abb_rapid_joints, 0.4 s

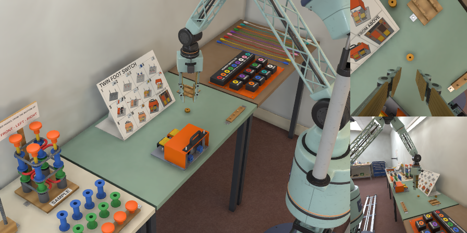R joints 4 39 111 2 32 45, 744 -41 120, -2 2 -100, -76 -65 0, 43. Torso joints 154. Base. Camera -326 1623 1443, 46 -66 -59, -82 -57 1
MoveAbsJ [3.7,38.8,110.5,1.7,31.7,44.6], vmax, fine, tool0;
g_MoveTo 43.4;
Set_torso [153.8];
Set_base [0.0,0.0,0.0];

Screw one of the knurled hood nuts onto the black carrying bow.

MoveAbsJ [5.3,43.8,109.0,0.0,26.8,40.1], vmax, fine, tool0;
Set_base [0.0,0.1,0.0];
